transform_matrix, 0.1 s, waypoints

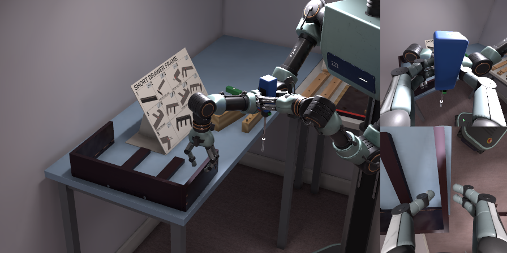R 599 -164 111, -1 -1 -100, -55 83 0, 35, tips 0 -27 146, 12 26 146, -12 26 146. L 461 -5 415, 5 -97 -23, -100 -5 1, 35, tips 0 29 146, 12 -23 144, -12 -23 144. Base. Camera 1466 1304 1270, -42 -75 -51, -87 49 0
right matrix: -0.833 -0.554 -0.010 0.599 -0.553 0.833 -0.009 -0.164 0.013 -0.002 -1.000 0.111; gripper: 0.035; thumb: 0.000 -0.027 0.146; index: 0.012 0.026 0.146; middle: -0.012 0.026 0.146
left matrix: 0.019 -0.998 0.052 0.461 -0.227 -0.055 -0.972 -0.005 0.974 0.006 -0.228 0.415; gripper: 0.035; thumb: 0.000 0.029 0.146; index: 0.012 -0.023 0.144; middle: -0.012 -0.023 0.144
base: 0.000 0.000 0.000

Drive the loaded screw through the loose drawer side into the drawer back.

right matrix: -0.835 -0.550 -0.010 0.599 -0.550 0.835 -0.003 -0.164 0.010 0.003 -1.000 0.134; gripper: 0.036; thumb: 0.000 -0.028 0.145; middle: -0.012 0.027 0.146
left matrix: 0.019 -0.998 0.052 0.461 -0.227 -0.055 -0.972 -0.006 0.974 0.007 -0.228 0.415; gripper: 0.020; thumb: 0.000 -0.011 0.128; index: 0.012 0.009 0.128; middle: -0.012 0.010 0.127
base: 0.000 0.000 0.001
